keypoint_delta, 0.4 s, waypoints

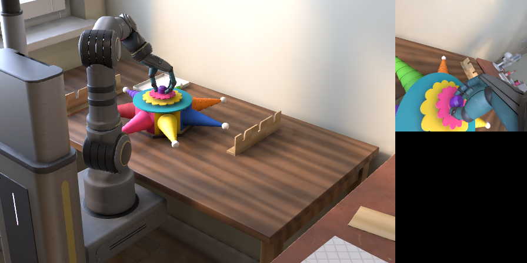R -96 726 1655, 2 100 1, 98 -2 -18, 21, tips 12 21 104, 20 54 106, 5 54 105. Base. Camera 844, 0 46 89, 100 -1 0

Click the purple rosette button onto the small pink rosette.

R500474499482499504516499498t501490500i500512499m500513500 B500500500
